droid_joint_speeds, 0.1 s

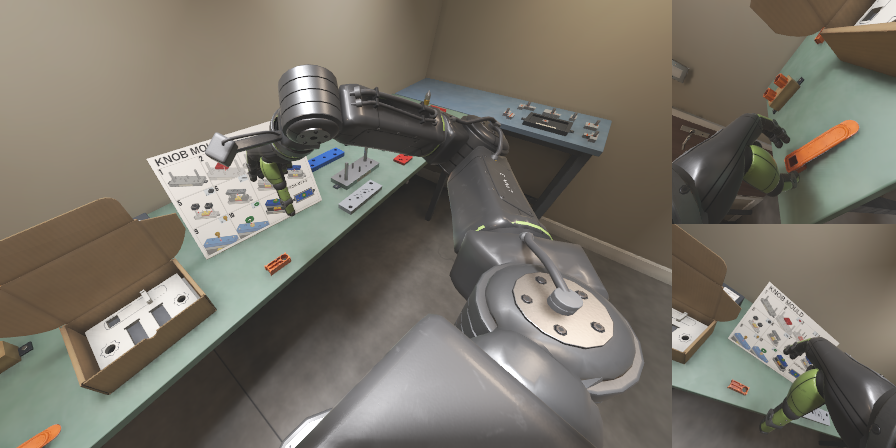R joints 85 56 -61 130 63 -96 65, 444 -198 1129, 9 0 -100, 100 0 9, 96, tips 15 -12 123, 23 106 124, 6 106 125, -10 40 66, -21 39 59. L joints 70 82 -104 117 11 -50 80, 439 418 866, 16 23 -96, -98 -11 -19, 45, tips 15 -17 124, 24 -77 125, 7 -77 125, -10 -40 66, -21 -39 60. Torso joints 454. Base. Head -40 46. Camera 84 -51 1424, 53 -45 -72, -64 -77 0

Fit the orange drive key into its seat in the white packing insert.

[0.00, 0.00, 0.00, 0.00, 0.00, 0.00, 0.00, 0.00, 0.000, 0.000, 0.000, 0.000, 0.000, 0.000, 0.000, 0.000, 0.000, 0.000, 0.000, 0.000, 0.000, 0.000, 0.000, -0.12, -0.10, -0.02, -0.09, -0.16, -0.04, 0.16, 0.53, 0.000, 0.000, 0.000, 0.000, 0.000, 0.000, 0.000, 0.000, 0.000, 0.000, 0.000, 0.000, 0.000, 0.000, 0.000, 0.000, 0.000, 0.000, 0.00, 0.00, 0.00]
